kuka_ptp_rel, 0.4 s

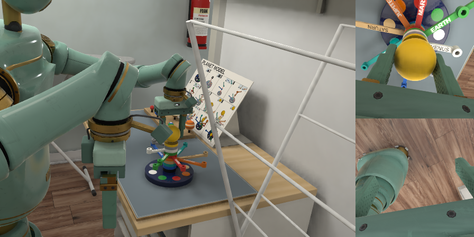R joints 139 88 -109 134 149 -128 93, 338 -367 245, 0 0 -100, 0 -100 0, 110. L joints 79 24 -62 97 127 -143 -135, 512 109 155, 0 0 -100, -97 -23 0, 51. Torso joints 253. Base. Camera 353 -890 601, 16 92 -36, 99 -15 7

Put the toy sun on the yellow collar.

R: PTP_REL {A1 0.03, A2 0.05, A3 0.02, A4 0.06, A5 0.04, A6 -0.05, A7 0.05}
L: PTP_REL {A1 0.60, A2 0.18, A3 -0.64, A4 -0.43, A5 -0.06, A6 1.72, A7 3.54}
L: GRIP(70.7)
